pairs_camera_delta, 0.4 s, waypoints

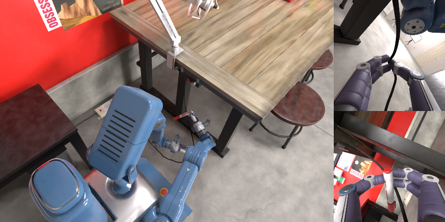R 146 0 1397, -45 -84 32, 26 22 94, 11, tips 0 -16 129, 12 12 129, -12 13 130. L 161 268 1395, 94 35 0, -5 12 -99, 0, tips 0 8 146, 12 -7 148, -12 -3 145. Camera 1491, 3 -58 -81

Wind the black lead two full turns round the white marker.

R: position x=+2 y=-4 z=+4 rotation rx=+0.6 ry=+0.9 rz=+0.0 grip=-11 thumb thumb_x=+0 thumb_y=+20 thumb_z=-14 index index_x=+0 index_y=-16 index_z=-9 middle middle_x=+0 middle_y=-16 middle_z=-9 | L: position x=-4 y=-9 z=-20 rotation rx=-0.7 ry=+0.2 rz=+1.7 thumb thumb_x=+0 thumb_y=-39 thumb_z=-31 index index_x=+0 index_y=+34 index_z=-23 middle middle_x=+0 middle_y=+28 middle_z=-19
